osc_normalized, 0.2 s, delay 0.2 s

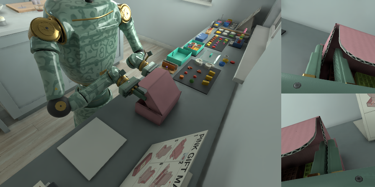R 529 -80 901, 99 -3 -12, -4 -100 -6, 2. L 522 122 903, 99 8 -13, 8 -99 6, 20. Base. Camera 780 -528 1389, -39 63 -67, 81 59 8

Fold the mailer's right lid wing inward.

[0.000, 0.000, 0.000, 0.000, 0.000, 0.000, 0.99, -0.194, -0.013, 0.024, 0.000, 0.000, 0.000, 0.63, 0.000, 0.000, 0.000]
